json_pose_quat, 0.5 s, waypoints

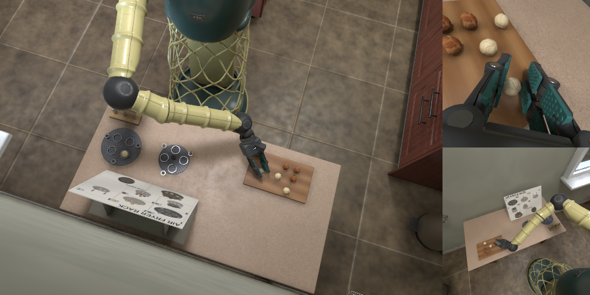R 646 360 48, 58 53 -62, 67 -74 -1, 27. Camera 1051 211 1442, -32 -3 -95, -18 98 3
{"arm": {"position": [0.646, 0.360, 0.048], "rotation": [0.159, -0.840, -0.321, -0.407], "gripper": 0.027}}

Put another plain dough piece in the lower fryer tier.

{"arm": {"position": [0.647, 0.359, 0.072], "rotation": [0.158, -0.841, -0.321, -0.407], "gripper": 0.026}}
